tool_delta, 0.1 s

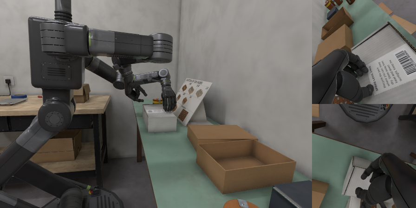R -64 153 861, 86 50 -9, -48 86 15, 10, tips 15 29 124, 15 65 126, 6 43 74, -10 40 66, -22 39 60. L 65 243 997, 0 100 0, -22 0 97, 28, tips 17 -26 124, 21 -69 125, 4 -69 125, -13 -71 122, -28 -72 109. Base. Camera 343, 1 21 98, 100 -2 0

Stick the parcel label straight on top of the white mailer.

R500500501500500500501t500497500i500502500m500500500r500500500l500500500 L498501501500500500501t498501500i500500500m500500500r500500500l500500500 B500500500
